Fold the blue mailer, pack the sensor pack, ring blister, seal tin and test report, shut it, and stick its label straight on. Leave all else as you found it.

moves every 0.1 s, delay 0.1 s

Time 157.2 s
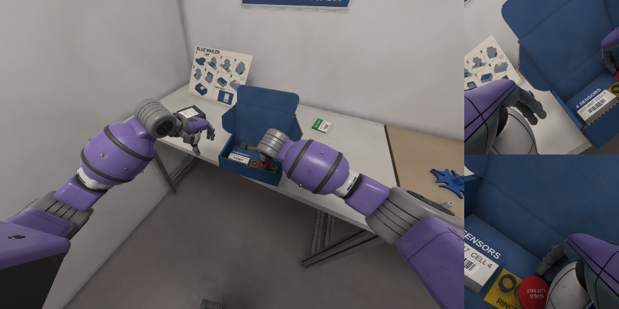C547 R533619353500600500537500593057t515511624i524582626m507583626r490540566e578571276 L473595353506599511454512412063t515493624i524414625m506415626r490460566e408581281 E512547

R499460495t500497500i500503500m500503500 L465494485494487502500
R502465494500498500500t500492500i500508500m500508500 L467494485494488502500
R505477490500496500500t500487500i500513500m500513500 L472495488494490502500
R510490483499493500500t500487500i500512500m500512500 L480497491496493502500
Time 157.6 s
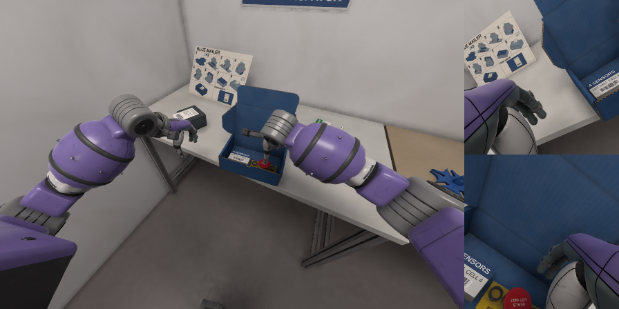C547 R534605351500600500536500593067t515506624i524588626m507588626r490540566e581565278 L460593347502600504469504405063t515493624i524414625m506415626r490460566e401577277 E512547

R516497475499489500500 L486497494497495502500
R522503466499485500500 L493499497498497501500
R527505459500482500500
R529506457500481500500e546491455
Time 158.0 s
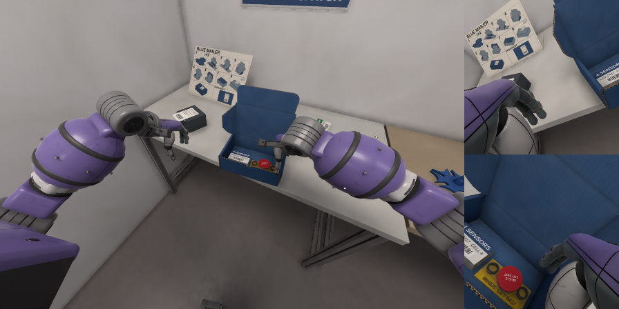C547 R541604340500600500519500598088t515495624i524598626m507598626r490540566e593565270 L454592345500600500476500403063t515493624i524414625m506415626r490460566e398575275 E512547

R530507456499481500500e544485451
R530506461499481501500
R531506466499480501500
R533507475499480500500
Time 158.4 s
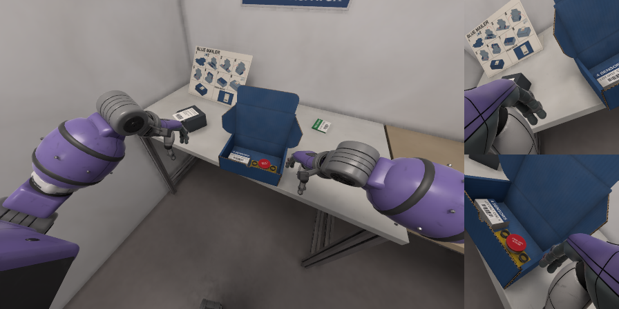C547 R553606323500600500492500600088t515495624i524598626m507598626r490540566e610560250 L454592345500600500476500403063t515493624i524414625m506415626r490460566e398575275 E512547

R535506484499481500500
R539506495500481500500
R541506504500481501500
R542506515500480501500
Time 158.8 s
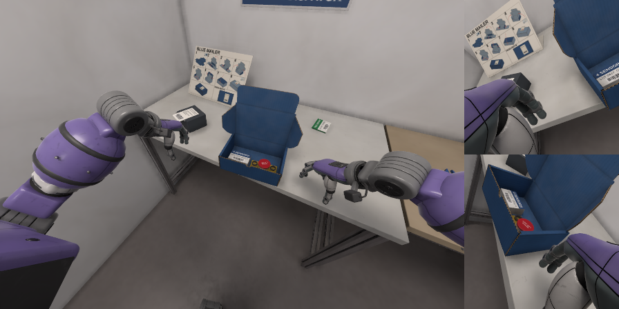C547 R568609317500600500464500593088t515495624i524598626m507598626r490540566e619551235 L454592345500600500476500403063t515493624i524414625m506415626r490460566e398575275 E512547

R543505523500481500500
R544505528500481500500
R545505531500480500500
R545506532500480500500
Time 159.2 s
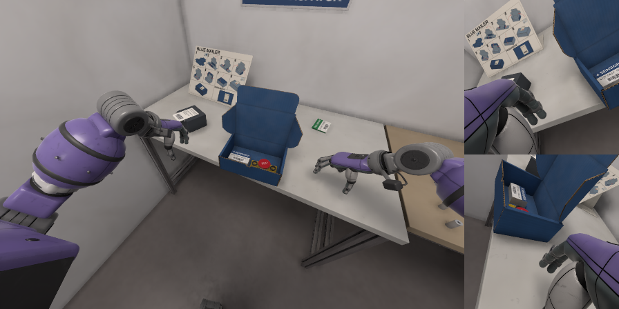C547 R586611327500600499441500580088t515495624i524598626m507598626r490540566e619550237 L454592345500600500476500403063t515493624i524414625m506415626r490460566e398575275 E512547

R544505531500481499500
R536505525500484499500
R527503519501488499500
R515502510
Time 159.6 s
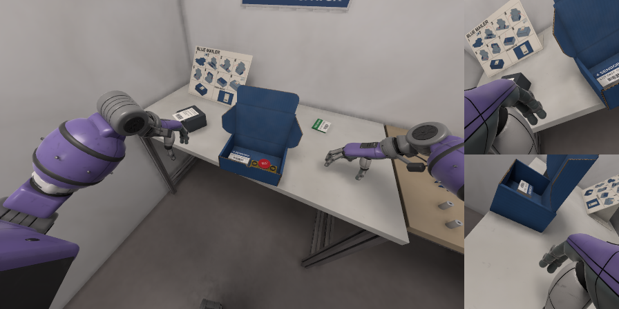C547 R602613338499600499422500563088t515495624i524598626m507598626r490540566e611554253 L454592345500600500476500403063t515493624i524414625m506415626r490460566e398575275 E512547

R506501503500498499500
hold
hold
B501500500
B506500500
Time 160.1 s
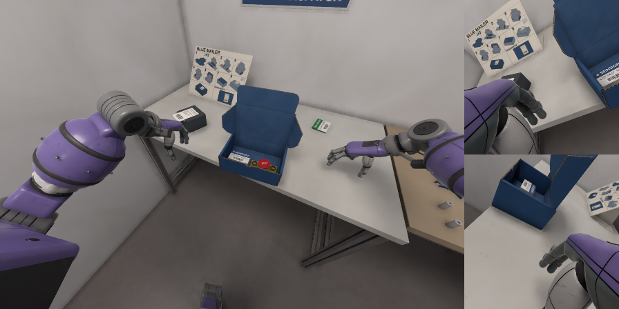C547 R604614340500600500420500560088t515495624i524598626m507598626r490540566e608554258 L454592345500600500476500403063t515493624i524414625m506415626r490460566e398575275 E512547

B515500499
B526501499
R501502503 B537501498
B547501498
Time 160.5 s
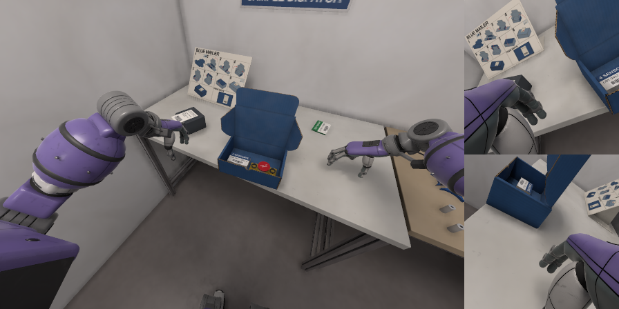C547 R605613340500600500420500560088t515495624i524598626m507598626r490540566e608554259 L455592345500600500476500403063t515493624i524414625m506415626r490460566e398575276 E512547

B555501498
B561502497
B566502497
B569502497
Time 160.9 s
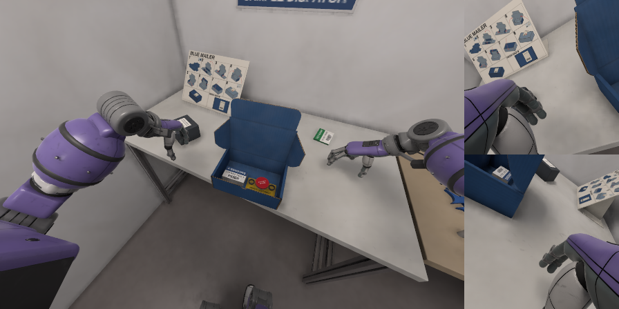C547 R605614340500600500420500560088t515495624i524598626m507598626r490540566e608554259 L454592345500600500476500403063t515493624i524414625m506415626r490460566e398575275 E512547

B572502497
B571502497
B568501497
B562501497
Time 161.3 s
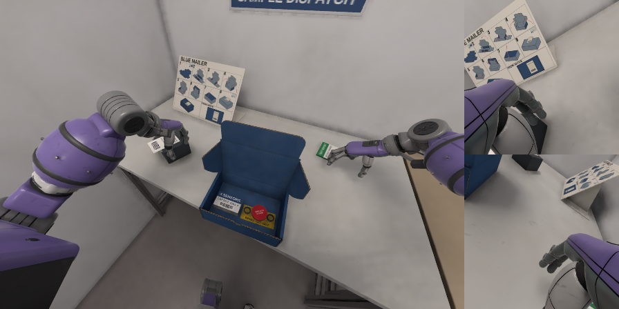C547 R605614340500600500420500560088t515495624i524598626m507598626r490540566e608554258 L454592345500600500476500403063t515493624i524414625m506415626r490460566e398575275 E512547

B558501497
B550502497
B541501498
B532501499
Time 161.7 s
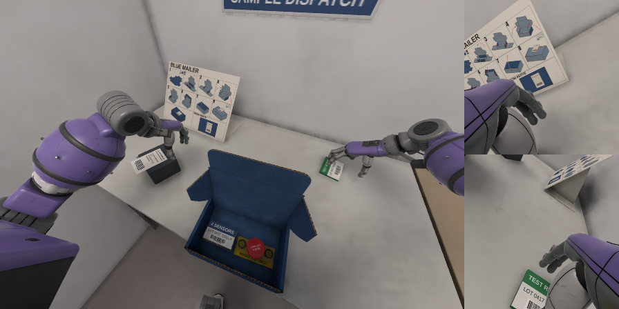C547 R604614339500600499420500560088t515495624i524598626m507598626r490540566e608554257 L454592345500600500476500403063t515493624i524414625m506415626r490460566e397575274 E512547

B521501499
B510500499
hold
hold
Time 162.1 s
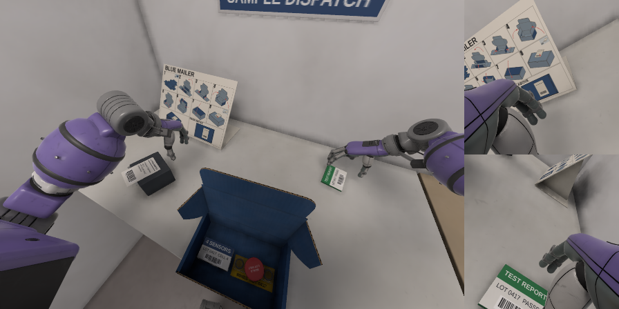C548 R604614339500600499420500560088t515495624i524598626m507598626r490540566e608554257 L454592345500600499476499403063t515493624i524414625m506415626r490460566e398575274 E512547

hold
hold
hold
hold
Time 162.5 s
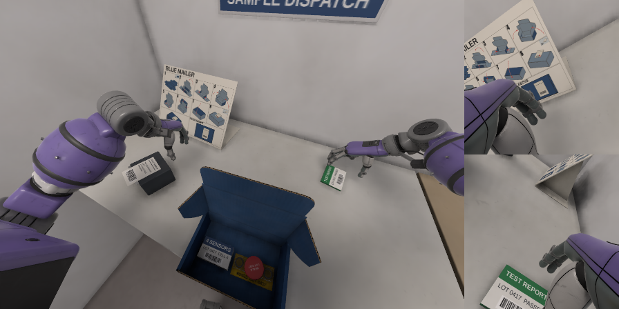C547 R605614340500600500420500560088t515495624i524598626m507598626r490540566e608554258 L454592345500600500476500403063t515493624i524414625m506415626r490460566e398575275 E512547

hold
R495510501
R491520502500499500500
R492525501
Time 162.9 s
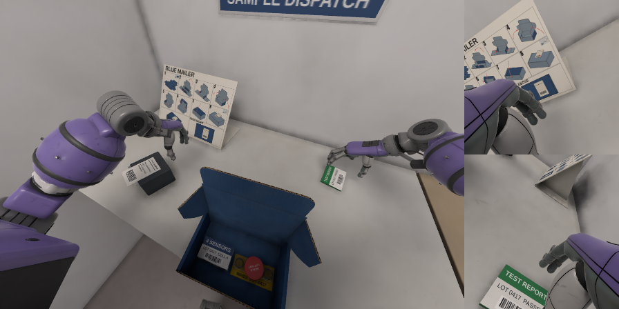C547 R604615340500600500420500560088t515495624i524598626m507598626r490540566e608554259 L454592345500600500476500403063t515493624i524414625m506415626r490460566e398575275 E512547

R497523500
R499522500
R499520500
R500512500
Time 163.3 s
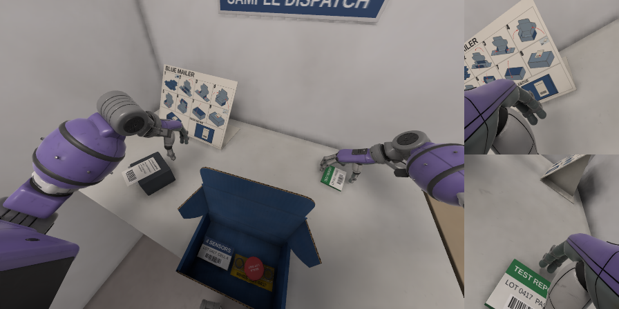C547 R602625340500600500420500560088t515495624i524598626m507598626r490540566e604559261 L454592345500600500476500403063t515493624i524414625m506415626r490460566e398575275 E512547

R500505500
Rt500506500i500496500m499496500
Rt500511500i500490500m499490500
Rt500512500i500490500m500487501
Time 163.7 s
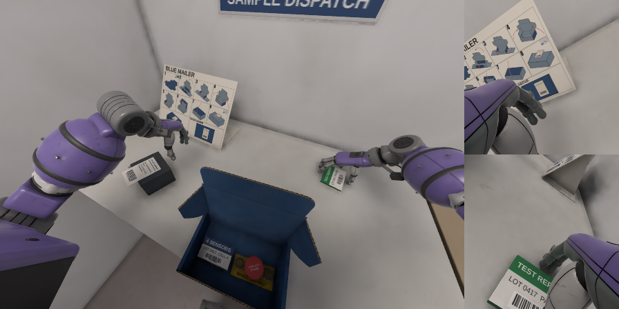C547 R602627341499600501420499560086t515496624i524597626m507597625r490540566e603560261 L454592345500600500476500403063t515493624i524414625m506415626r490460566e398575275 E512547

Rt500512500i500490499m500488500
Rt500505500i500499500m500498500r500500499
Rt501510500i500498500m500497500r500500497
Rt501515500i499495500m500495500
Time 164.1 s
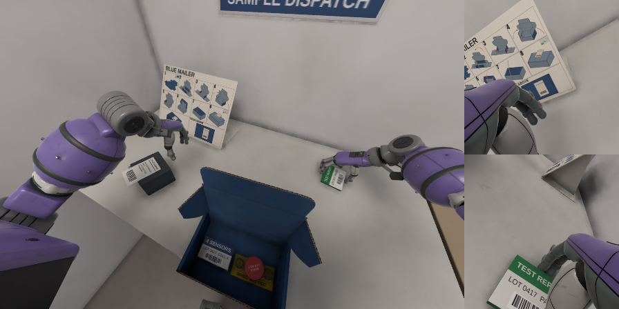C547 R602627341500600501420499560071t515503624i524589625m506589625r490540566e603560261 L455592345500600500476500403063t515493624i524414625m506415626r490460566e398575275 E512547

Rr500500497
Rt501516500i499491500m500491500r500500497
Rt501516500r500500497
hold
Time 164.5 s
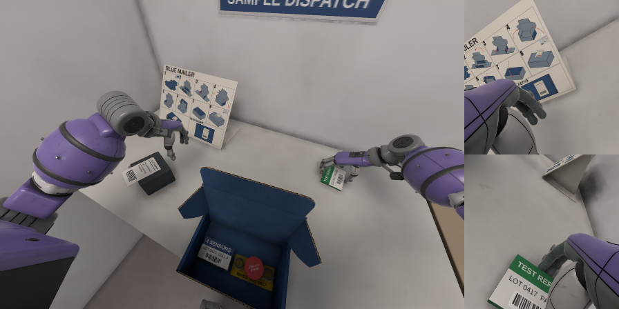C547 R602627341500600500420500560070t515505624i523589625m506590625r490540562e603560261 L455592345500600500476500403063t515493624i524414625m506415626r490460566e398575275 E512547

Rr500501497
hold
R501497499
R501484499r500501498
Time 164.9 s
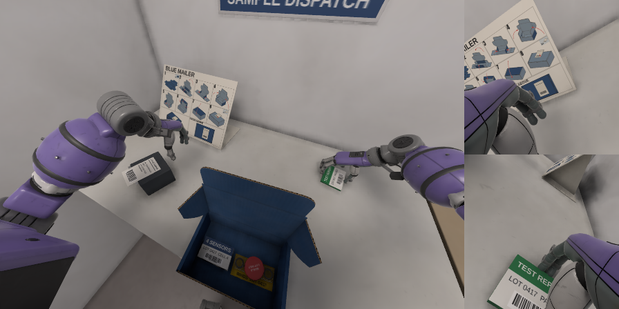C547 R602627341500600500420500560070t515505624i523589625m507589625r490541558e603560261 L455592345500600500476500403063t515493624i524414625m506415626r490460566e398575275 E512547

R501469500
R500457500
R496455497501503501500e517480485
R491455494501507501500r500501499e520480477
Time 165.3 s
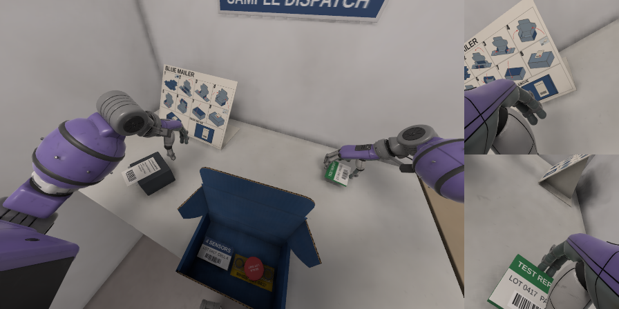C547 R602616340500600500420500560069t515505624i523589625m507589625r490542557e607556259 L454592345500600500476500403063t515493624i524414625m506415626r490460566e398575275 E512547

R485457490501512501500e521482471
R479457487502516502500e521482467
R476457485503519502500
R476458484503519502500
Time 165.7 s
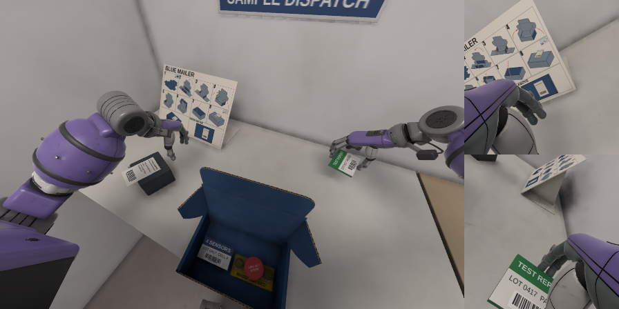C547 R596598337500600502430498572069t515505624i523589625m507589625r490543556e616548247 L454592345500600500476500403063t515493624i524414625m506415626r490460566e398575275 E512547

R476458485503518503500
R475457485503519503500
R477462486502518503500
R481467488502515502500
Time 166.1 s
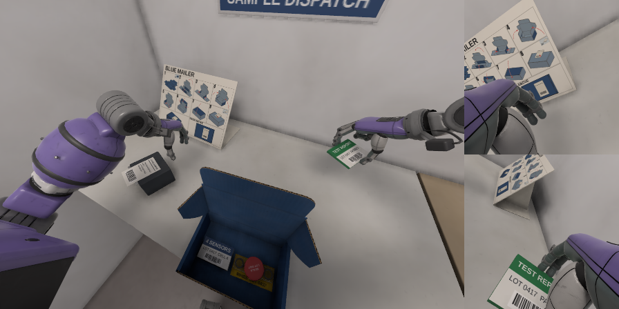C547 R586580331499600508452493587069t515505624i523589625m507589625r490543556e621541236 L454592345500600500476500403063t515493624i524414625m506415626r490460566e398575275 E512547

R487478493501510502500
R494490497
hold
hold
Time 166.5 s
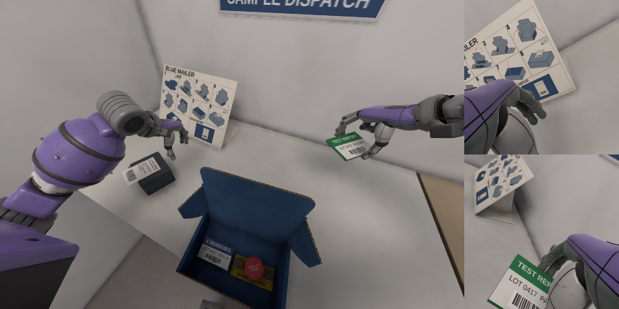C547 R580571328498599510466490594069t515505624i523589625m507589625r490543556e622538234 L454592345500600500476500403063t515493624i524414625m506415626r490460566e398575275 E512547

R500500500
B497501499
B491504495
B481510489
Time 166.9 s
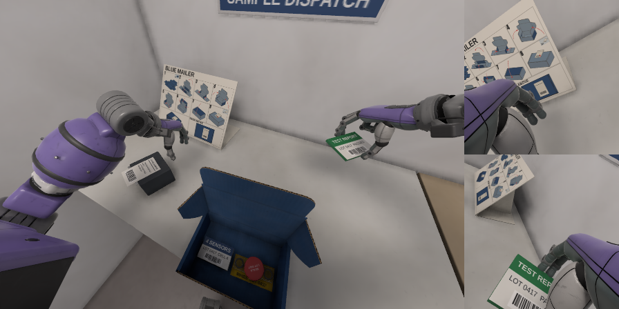C547 R580571327497600510466490594069t515505624i523589625m507589625r490543556e621538234 L454592345500600500476500403063t515493624i524414625m506415626r490460566e397575275 E512547

B471515483
B461520478
B453525474
B448528470
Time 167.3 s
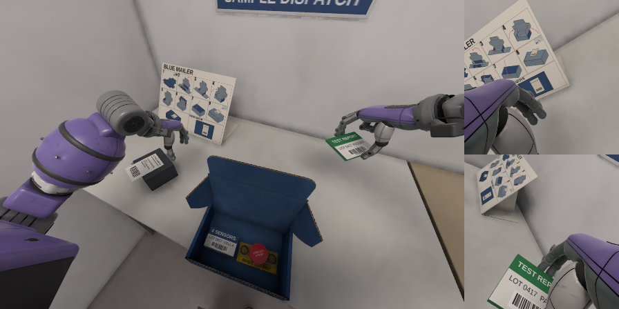C547 R580571327497600509466490593069t515505624i523589625m507589625r490543556e621538233 L454592345500600500476499403063t515493624i524414625m506415626r490460566e397575275 E512547

B443530467
B439533465
B439533465
B439533465
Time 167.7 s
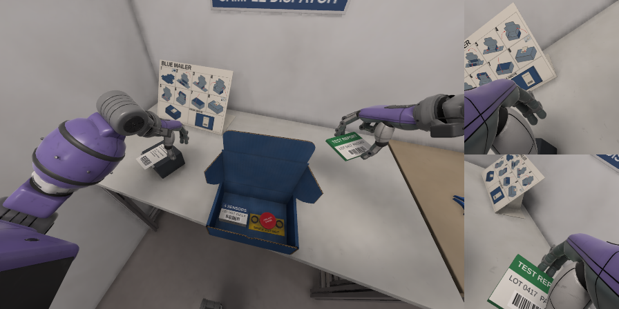C547 R580571327497600510466490593069t515505624i523589625m507589625r490543556e621538234 L454592345500600500476500403063t515493624i524414625m506415626r490460566e397575275 E512547

B441532465
B445529468
B450526471
B458522476
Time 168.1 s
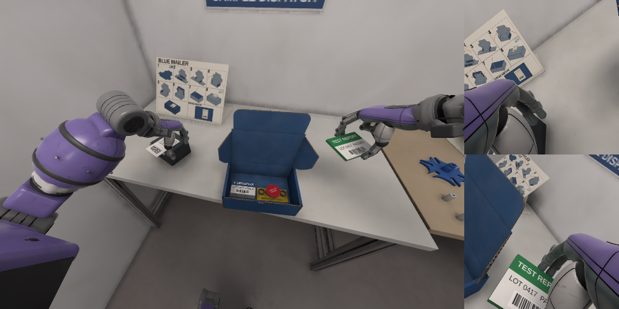C547 R580571327497599510466490593069t515505624i523589625m507589625r490543556e622538234 L454592345500600500476500403063t515493624i524414625m506415626r490460566e398575275 E512547

B465518480
B474513485
Rt500516500i501491501m499492499 B485508492
hold
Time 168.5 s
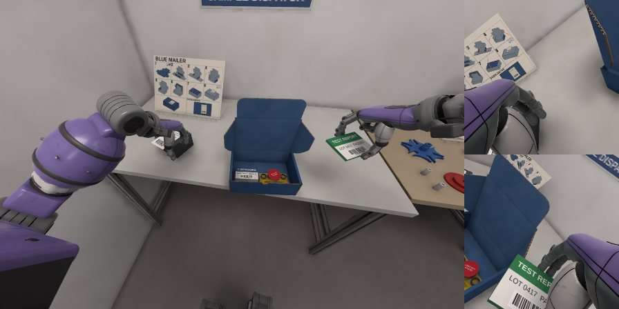C547 R581570328498599510466490593069t515505624i523589625m507589625r490543556e622538234 L455592345500600500476500403063t515493624i524414625m506415626r490460566e398575276 E512547

hold
hold
hold
hold
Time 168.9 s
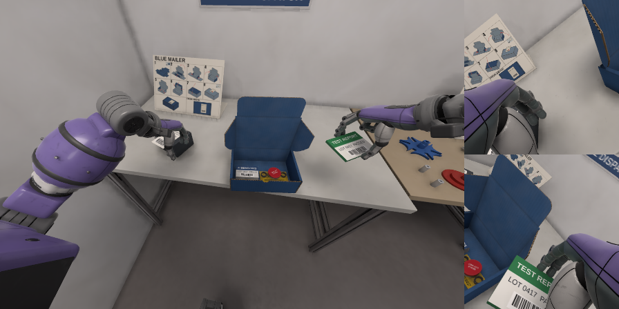C547 R580571327497600510466490594069t514504624i524588626m506589625r490543556e621538233 L454592345500600500476500403063t515493624i524414625m506415626r490460566e397575275 E512547

hold
hold
hold
hold
